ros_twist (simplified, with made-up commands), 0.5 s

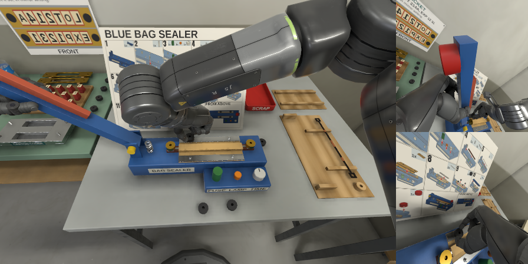R 455 -6 87, 0 1 -100, 67 -74 0, 9, tips 14 30 124, 16 62 125, 7 44 69, -9 40 61, -21 39 56. L 432 270 242, -3 -99 -17, -100 3 0, 16, tips 15 -25 124, 15 -66 126, 6 -45 62, -10 -43 55, -22 -41 51. Base. Head -4 40. Camera 167 -3 446, 63 -6 -77, -7 -100 2

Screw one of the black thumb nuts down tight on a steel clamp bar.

right_twist: {linear: {x: 0.000, y: -0.002, z: -0.001}, angular: {x: -0.01, y: 0.00, z: -2.24}}
right_gripper: {position: 0.000}
right_thumb: {thumb_x: -0.001, thumb_y: -0.006, thumb_z: 0.002}
right_index: {index_x: -0.001, index_y: 0.006, index_z: 0.003}
right_middle: {middle_x: 0.000, middle_y: 0.000, middle_z: -0.006}
right_ring: {ring_x: -0.001, ring_y: 0.002, ring_z: -0.005}
right_little: {little_x: -0.001, little_y: 0.002, little_z: -0.005}
left_twist: {linear: {x: 0.000, y: -0.001, z: 0.000}, angular: {x: 0.00, y: 0.00, z: 0.00}}
left_gripper: {position: 0.001}
left_thumb: {thumb_x: 0.000, thumb_y: 0.000, thumb_z: 0.000}
left_index: {index_x: 0.000, index_y: 0.000, index_z: 0.000}
left_middle: {middle_x: 0.000, middle_y: 0.000, middle_z: 0.000}
left_ring: {ring_x: 0.000, ring_y: 0.000, ring_z: 0.000}
left_little: {little_x: 0.000, little_y: 0.000, little_z: 0.000}
cmd_vel: {linear: {x: 0.000, y: 0.000}, angular: {z: 0.000}}
head: {pan: 0.00, tilt: 0.00}
